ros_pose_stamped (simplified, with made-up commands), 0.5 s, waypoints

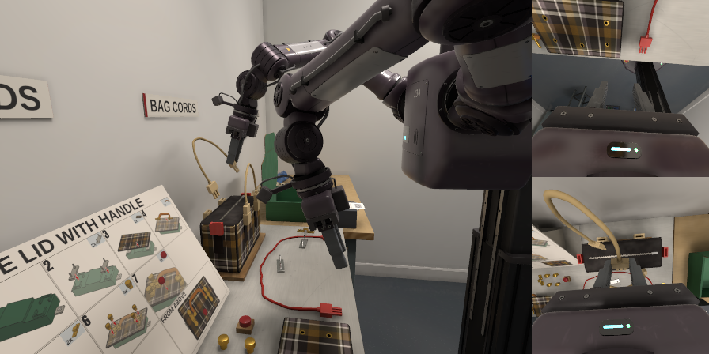R 597 -33 297, 31 0 -95, 0 -100 0, 31. L 314 259 171, -34 0 -94, -1 -100 0, 46. Base. Camera 344 735 410, 20 -96 -21, -98 -20 -3
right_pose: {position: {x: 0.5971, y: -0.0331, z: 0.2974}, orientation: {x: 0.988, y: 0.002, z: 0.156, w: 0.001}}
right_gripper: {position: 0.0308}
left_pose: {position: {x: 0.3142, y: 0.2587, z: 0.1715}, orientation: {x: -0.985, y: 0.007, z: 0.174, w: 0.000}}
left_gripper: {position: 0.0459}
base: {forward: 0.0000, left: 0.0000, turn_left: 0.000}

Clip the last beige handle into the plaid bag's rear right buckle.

right_pose: {position: {x: 0.6033, y: -0.0643, z: 0.2458}, orientation: {x: 0.986, y: 0.003, z: 0.169, w: 0.001}}
right_gripper: {position: 0.0208}
left_pose: {position: {x: 0.3135, y: 0.2589, z: 0.1717}, orientation: {x: -0.985, y: 0.007, z: 0.174, w: 0.000}}
base: {forward: -0.0002, left: 0.0000, turn_left: 0.000}
